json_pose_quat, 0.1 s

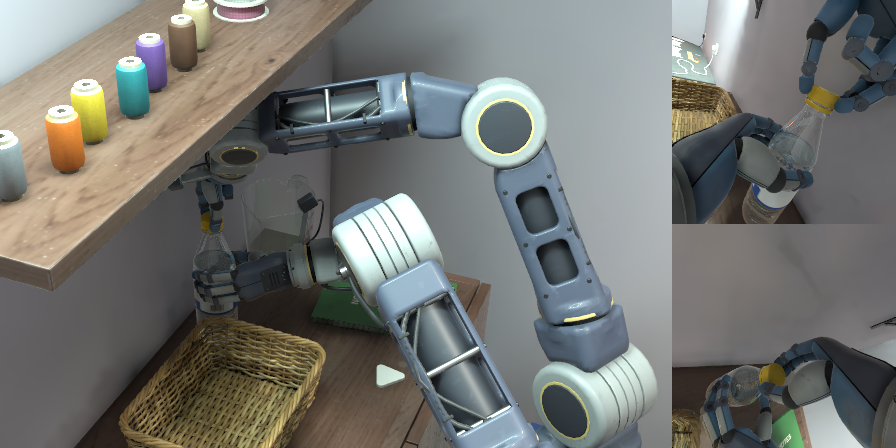R 758 -178 1015, 0 0 -100, 68 -74 0, 23, tips 17 21 104, 20 59 105, 5 56 104, -8 34 52. L 759 -177 928, 93 -21 -28, -22 -98 0, 53, tips 14 -7 104, 18 -72 106, 4 -73 105, -10 -73 102. Camera 176 841 1755, 31 -78 -54, -93 -38 2
{"right": {"position": [0.758, -0.178, 1.015], "rotation": [0.001, -0.932, -0.362, 0.001], "gripper": 0.023, "thumb": [0.017, 0.021, 0.104], "index": [0.020, 0.059, 0.105], "middle": [0.005, 0.056, 0.104], "ring": [-0.008, 0.034, 0.052]}, "left": {"position": [0.759, -0.177, 0.928], "rotation": [0.067, 0.796, -0.088, 0.594], "gripper": 0.053, "thumb": [0.014, -0.007, 0.104], "index": [0.018, -0.072, 0.106], "middle": [0.004, -0.073, 0.105], "ring": [-0.010, -0.073, 0.102]}}

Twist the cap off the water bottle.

{"right": {"position": [0.758, -0.178, 1.016], "rotation": [-0.002, -0.895, -0.446, -0.001], "gripper": 0.008, "thumb": [0.015, 0.052, 0.091], "index": [0.018, 0.040, 0.099], "middle": [0.004, 0.044, 0.099], "ring": [-0.008, 0.034, 0.050]}, "left": {"position": [0.758, -0.178, 0.926], "rotation": [0.071, 0.798, -0.088, 0.593], "gripper": 0.038, "thumb": [0.016, -0.047, 0.093], "index": [0.018, -0.049, 0.102], "middle": [0.004, -0.060, 0.103], "ring": [-0.010, -0.067, 0.101]}}
